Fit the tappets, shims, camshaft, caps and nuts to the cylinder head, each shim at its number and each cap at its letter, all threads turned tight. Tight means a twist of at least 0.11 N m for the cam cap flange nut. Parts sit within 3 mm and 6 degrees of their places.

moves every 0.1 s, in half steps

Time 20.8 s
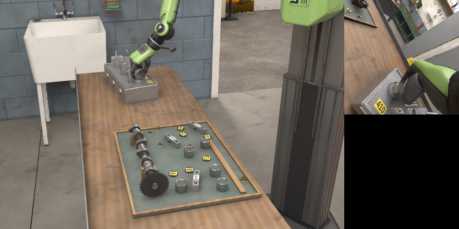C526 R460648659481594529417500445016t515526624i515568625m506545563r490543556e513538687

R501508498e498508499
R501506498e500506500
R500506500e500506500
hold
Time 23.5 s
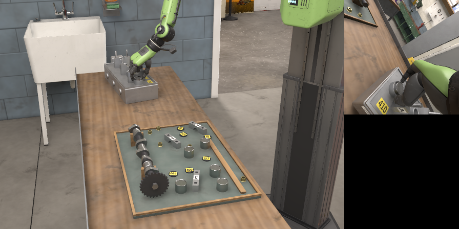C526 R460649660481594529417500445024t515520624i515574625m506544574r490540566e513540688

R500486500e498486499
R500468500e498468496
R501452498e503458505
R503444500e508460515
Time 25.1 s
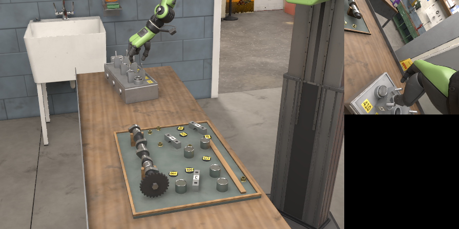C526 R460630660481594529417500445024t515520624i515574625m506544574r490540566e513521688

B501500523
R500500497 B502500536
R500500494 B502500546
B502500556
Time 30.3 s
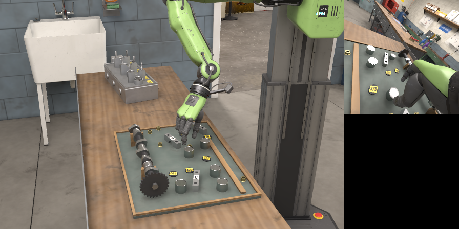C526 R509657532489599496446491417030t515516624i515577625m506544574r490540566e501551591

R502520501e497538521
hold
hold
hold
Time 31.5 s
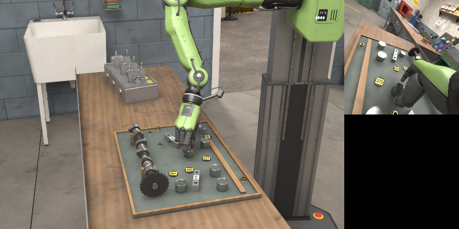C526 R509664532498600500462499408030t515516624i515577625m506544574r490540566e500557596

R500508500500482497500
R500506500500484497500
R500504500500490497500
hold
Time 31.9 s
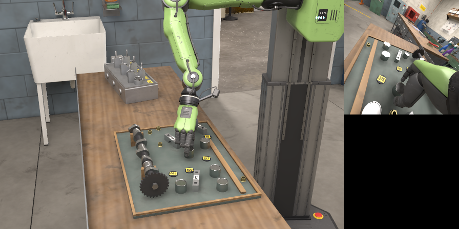C526 R509665532500600500472500404030t515516624i515577625m506544574r490540566e500560600

hold
hold
Rt500509500i500492500
Rt500513500i500488500
Ri500488500
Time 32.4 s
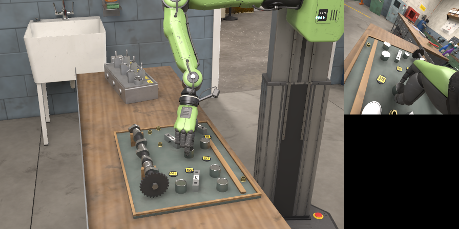C526 R509665532500600500472500404017t515525625i515570626m506544574r490540566e500560600

Rt500504499i500496499
Rt501509497i501491497m500500497r500501498
Rt501515495i502485495r500500497
Rt501516496i502485496m500500497
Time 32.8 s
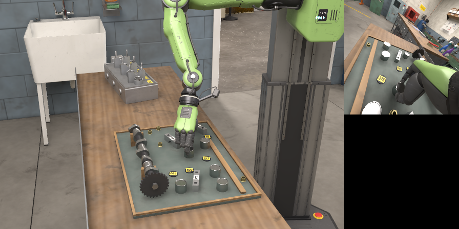C526 R509665532500600500472500404015t515526624i515568625m506544572r490540564e500560600

Rt501516496i502485496m500500497r500500497
Rm500500497r500500497
Rm500500497
Rm500500497r500501497
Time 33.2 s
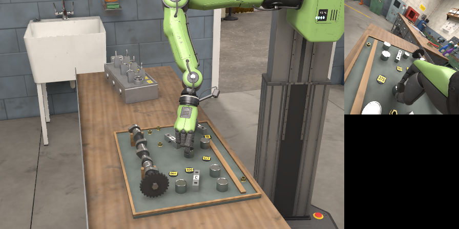C526 R509665532500600500472500404015t515526624i515568625m507544568r490540560e500560600

R500496500
R500484500m500500497r500501497e499486502
R500468500e499470502
R500454500m500500497r500501498e500456497
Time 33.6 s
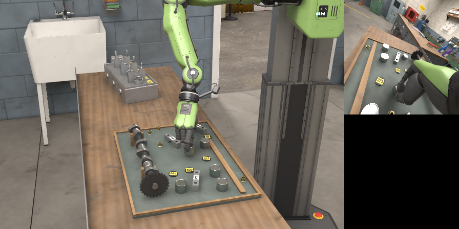C526 R509661532500600500472500404015t515526624i515568625m507544565r490541557e500557600

R502444501e501448493
R502442501e501448493
R500444503m500501499r500501499e500452497
R499444504e500454497
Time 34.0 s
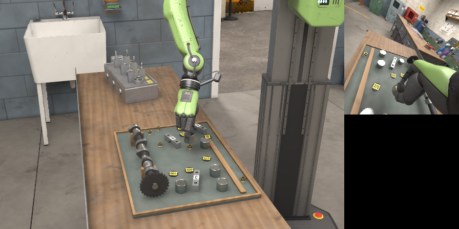C526 R509650532500600500472500404015t515526624i515568625m507544563r490543556e500546599

R499446504e500454500
R499446504e500456500
R499452504e499458504
R499462504e501466511
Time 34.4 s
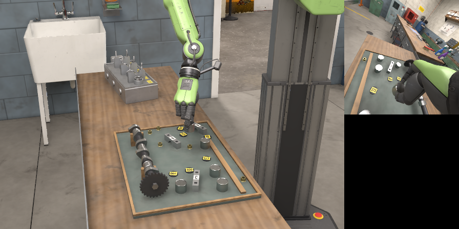C526 R509640532500600500472500404016t515526624i515568625m507545563r490543556e500536599

R499480504e501482508
hold
hold
hold
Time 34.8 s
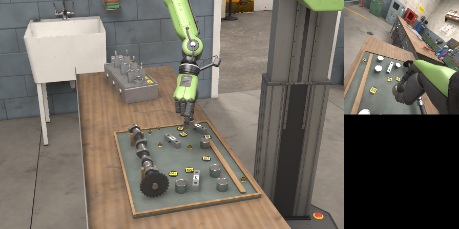C526 R509639532500600500472500404016t515526624i515568625m507545563r490543556e500534600

hold
hold
R496498499
R480496493
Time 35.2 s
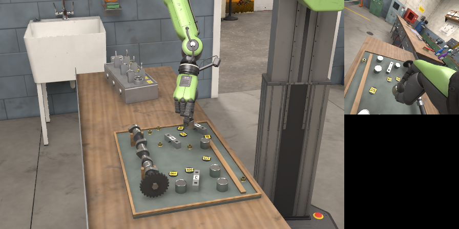C526 R508639532500600500472500404016t515526624i515568625m507545563r490543556e500534600

R455494482500504500500
R430488471502506501500
R415480461502506501500
R409468453500508500500
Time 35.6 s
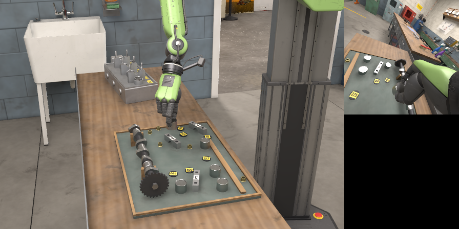C526 R493636526500600500468500405016t515526624i515568625m507545563r490543556e500529593

R411460450500508500500
R423454452500506500500
R440458459499506502500
R461468469
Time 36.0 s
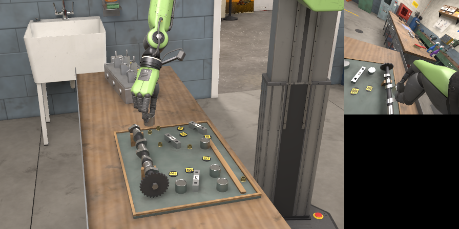C526 R479628517501600500464500407016t515526624i515568625m507545563r490543556e502523583

R480482483
hold
hold
hold
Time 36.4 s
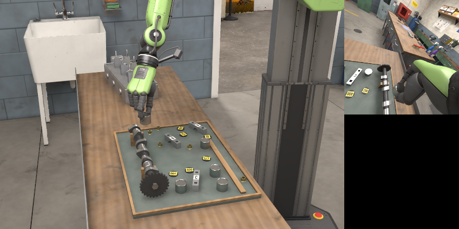C526 R476626515500600500464500407016t515526624i515568625m507545563r490543556e503522581

B499500498
B497500490
B493500478
R499498504 B488500464
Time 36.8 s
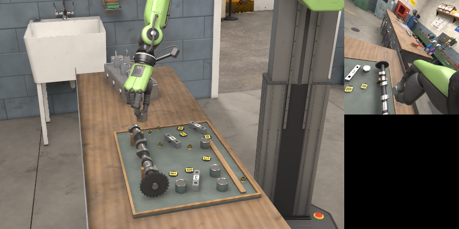C526 R473626520500600500461500408016t515526624i515568625m507545563r490543556e502522586

B484501453
R498498509 B481501442
B478501435
B476502429
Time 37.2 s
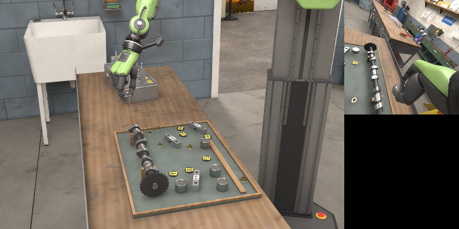C526 R457626560500600500445500417016t515526624i515568625m507545563r490543556e498522614

B474502424
R500498503 B473502422
B473502422
B474502422
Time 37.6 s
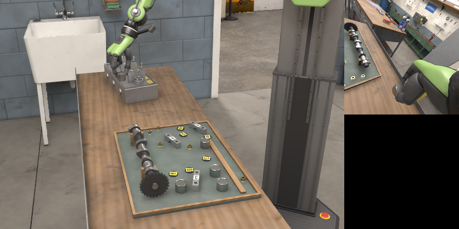C526 R449626606500600500429500430016t515526624i515568625m507545563r490543556e501522655

B475502427
B477502434
B480501441
R502500494 B483501450
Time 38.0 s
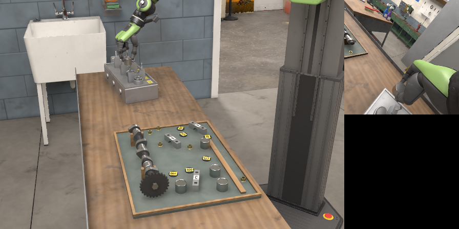C526 R451626656500600500415500447016t515526624i515568625m507545563r490543556e511523690

B486501460
R500500494 B490501471
B495501484
R498500493
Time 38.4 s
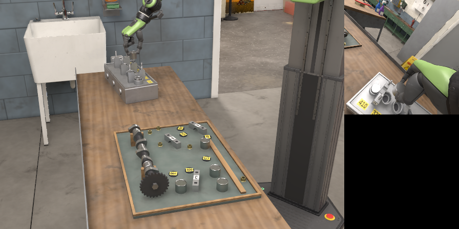C526 R455626673500600499412499453016t515526624i515568625m507545563r490543556e518522705

hold
hold
hold
hold
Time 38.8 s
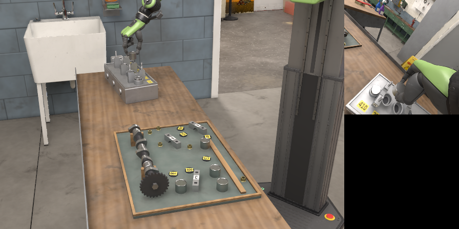C526 R454626671500600500412500453016t515526624i515568625m507545563r490543556e518522704

hold
R503502503
R505504504500502500500
R505504504
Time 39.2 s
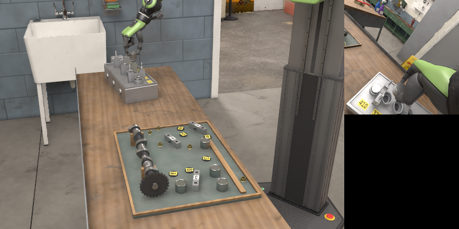C526 R455626672500600500411500454016t515526624i515568625m507545563r490543556e518523705

hold
hold
hold
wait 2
R500500500
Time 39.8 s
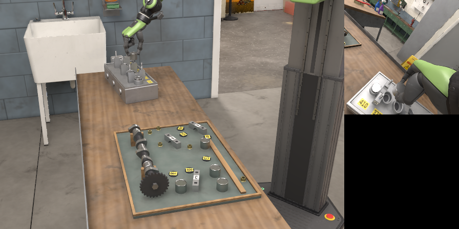C526 R455627673500600500411500454016t515526624i515568625m507545563r490543556e518523705

R502510501e500510500
R500526500e500528500
R500544500e500540497
R498552499e498544493
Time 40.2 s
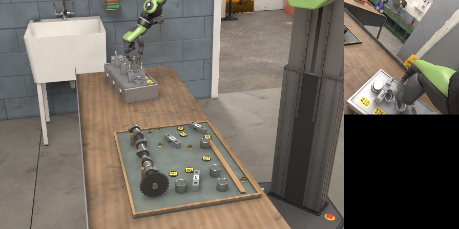C526 R455633673500600500411500454016t515526624i515568625m507545563r490543556e518528705

R498556499e497544492
R498554499e497544495
R498544499e502544501
R498528499e502538507
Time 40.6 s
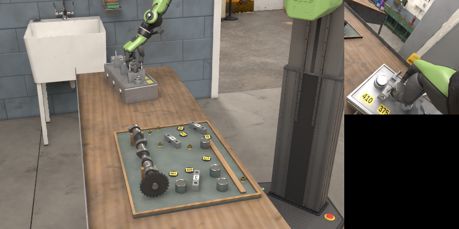C526 R455643673500600500411500454016t515526624i515568625m507545563r490543556e518538705

R497512500e502518504
R500500500
hold
hold
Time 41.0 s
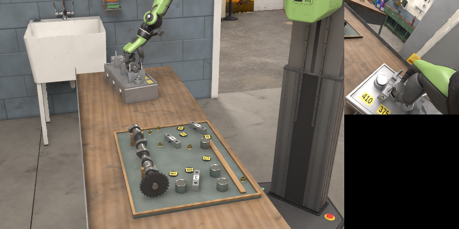C526 R455644673500600500411500454016t515526624i515568625m507545563r490543556e518540705

hold
R500502500500504500500
R501504498500508500500
hold
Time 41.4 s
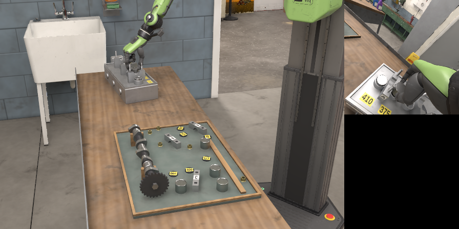C526 R455644673500600500410500457016t515526624i515568625m507545563r490543556e518540705

hold
hold
R500500500
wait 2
R501502498
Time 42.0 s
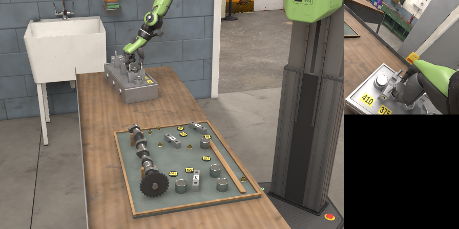C526 R455644673500600500410500457016t515526624i515568625m507545563r490543556e518540704

R501504498
R500506500
R500506500
R500508500
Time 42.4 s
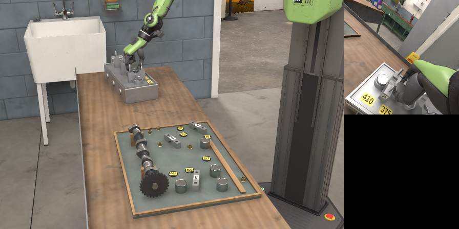C526 R455646673500600500410500457016t515526624i515568625m507545563r490543556e518541704

R500508500
R501510498
R501508498
R500508500
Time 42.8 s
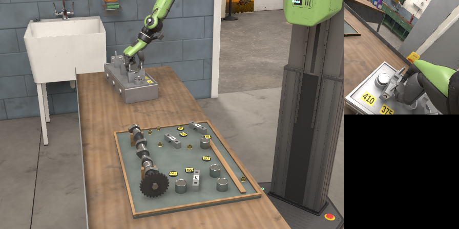C526 R455648672500600500410500457016t515526624i515568625m507545563r490543556e518543704

R502508501
R502506501
R501504498
R501504498
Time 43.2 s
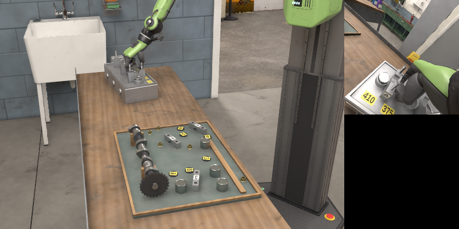C526 R455649672500600500410500457016t515526624i515568625m507545563r490543556e518544704

Rt500515496i503484496
hold
hold
Rt501509498i501490498
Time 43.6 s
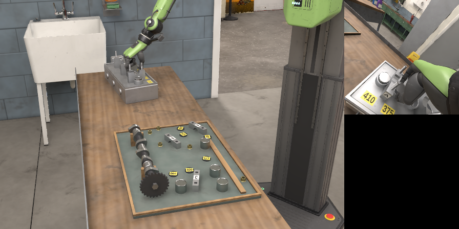C526 R455649672500600500410500457015t514526624i516568625m507545563r490543556e518544704

Rt501501500i500498500
Rt501499500i499501500
Rt501497500i500502500
Rt501497500i500503500
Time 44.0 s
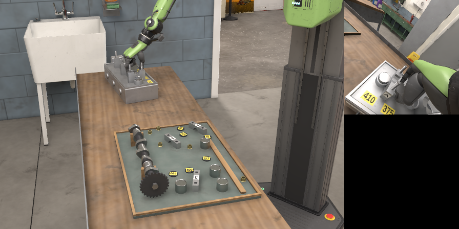C526 R455649672500600500410500457019t514524624i515571625m507545563r490543556e518545704

hold
Rt500498500
Rt500498500m500500501r500499501
Rt500498500m500499505r500498505
Rm500499506r500499505
Ri499501500m500500506r500500506
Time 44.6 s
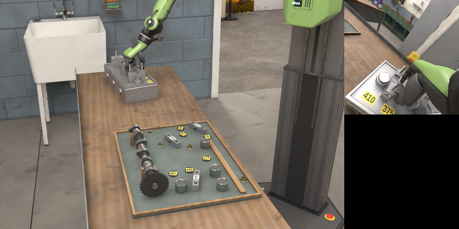C526 R455649672500600500410500457023t515521624i515572625m507544567r490541559e518545704

R500500500t500499500m500500506r500499505
Ri500501500m500500505r500499505
R500498500m500500502r500499503
R500486500m500500502e498488499
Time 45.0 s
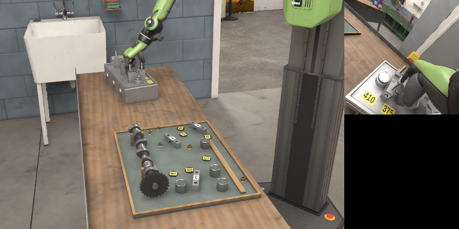C526 R455649672500600500410500457024t515520624i515574625m507544573r490541565e518545704

R500470500e498470499
R501454498r500500501e500460503
R503444500e502456507
R503442500e503456508
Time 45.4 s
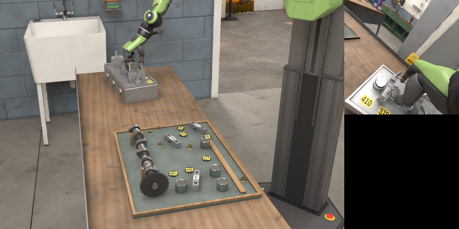C526 R455641672500600499410499457024t514520624i515574625m507544574r490541566e518537705

R503446503501502498500e500456503
R503450503e500456500
R503458500e497454495
R504472498e497466492
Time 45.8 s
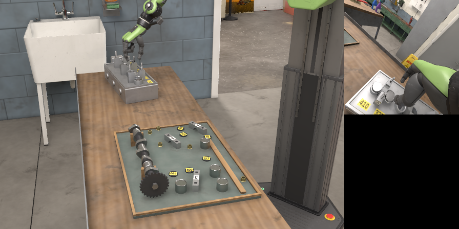C526 R455631673500600499410500457024t514520624i515574625m507544574r490541566e518527705

hold
hold
hold
hold
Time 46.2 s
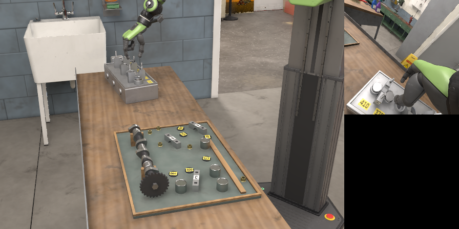C526 R455630672500600500409500458024t514520624i515574625m507544574r490541566e518525704

hold
B500500503
B500500512
R500500500 B499500525
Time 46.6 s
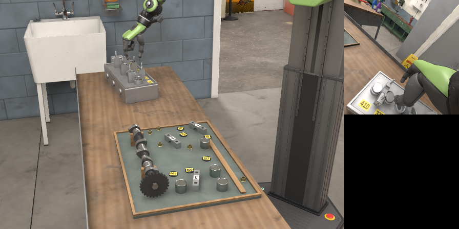C526 R455630672500600500410500457024t514520624i515574625m507544574r490541566e517525703

R500500497 B498500538
R500500494 B498500549
B497500560
R501498496 B496500567
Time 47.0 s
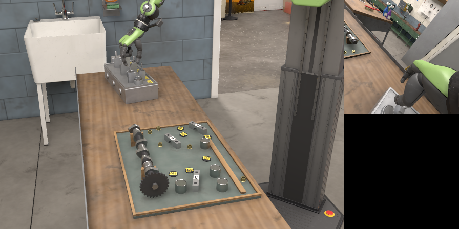C526 R455630646500600500417500445024t514520624i515574625m507544574r490541566e512525686

B496500573
B496500578
R501500498 B495500580
B495500580
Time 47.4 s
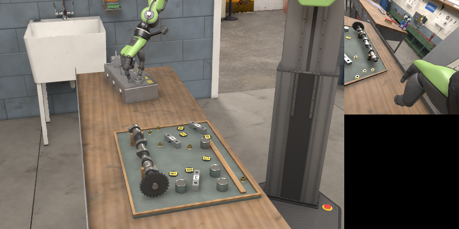C526 R462630607500600500431500428024t514520624i515574625m507544574r490541566e509525659

B495500578
B495500572
B495500566
B496500557
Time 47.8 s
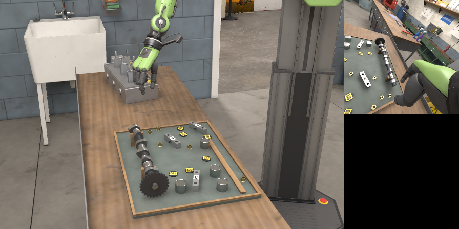C526 R475630576500600500445500416024t514520624i515574625m507544574r490541566e512525633

B497500547
R499500502 B498500534
B498500520
R497500503
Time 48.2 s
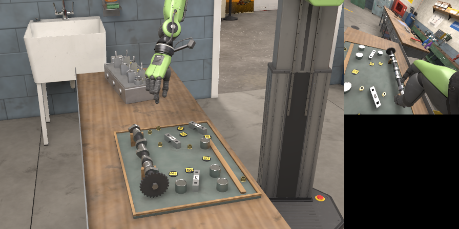C526 R487630556500600500457500410024t514520624i515574625m507544574r490541566e515525620

R498500506
hold
hold
hold
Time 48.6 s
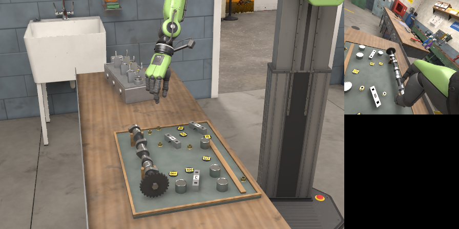C526 R487630557500600500457500410024t514520624i515574625m507544574r490541566e515525621

R505500497500498500500t501499500i500501500
R529498488499488507500t501496500i500504500
R554494478500478516500
R569490472499472520500
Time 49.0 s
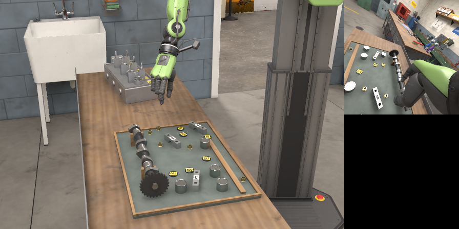C526 R492629554495600500464498407028t515517624i515577625m507544574r490541566e515524620

R570486473499472520500
R571482476499472520500
R569480481499472520500
R568478485499472520500
